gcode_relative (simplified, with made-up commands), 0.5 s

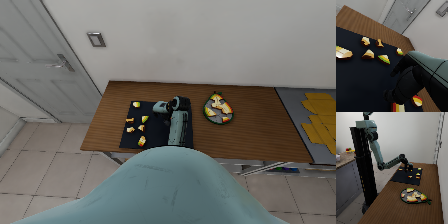R 523 79 911, 1 -1 -100, 53 85 -1, 28, tips 19 23 148, 20 89 150, 8 52 89, -13 49 79. Base. Camera 100 5 1632, 55 4 -83, 7 -100 0

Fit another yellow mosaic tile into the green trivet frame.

G91 G1 X-43.7 Y101.1 Z-4.6 A0.0 B-0.1 C14.0 S28.0
